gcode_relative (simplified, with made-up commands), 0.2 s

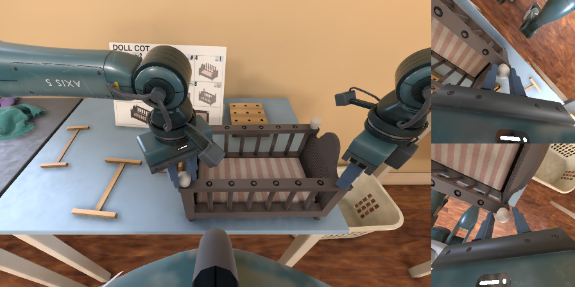R 345 -268 185, 0 0 -100, 62 -79 0, 40. L 343 63 188, 0 0 -100, -52 86 0, 25. Base. Head 0 45. Camera 110 0 513, 71 0 -71, 0 -100 0

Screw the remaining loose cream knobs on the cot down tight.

T1 G91 G1 X0.0 Y0.0 Z0.0 A0.0 B0.0 C0.1 S21.9
T2 G91 G1 X0.0 Y0.0 Z0.0 A0.0 B0.0 C0.0 S0.0
